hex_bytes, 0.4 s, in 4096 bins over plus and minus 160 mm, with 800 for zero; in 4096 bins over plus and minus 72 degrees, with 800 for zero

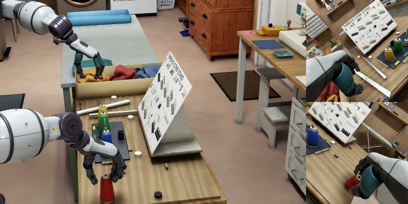R -177 866 1327, 0 100 0, 93 0 36, 44, tips 21 26 153, 34 90 154, 9 91 155. L -308 781 2052, 1 100 1, -100 1 6, 46, tips 21 -25 153, 34 -91 155, 9 -91 155. Base. Camera 971, -1 41 91, 100 2 0

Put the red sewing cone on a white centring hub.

7FE7FF804800800800B487FE8418078007C68088007BC8018008008008008008009E1800800800800800800800800800800800800
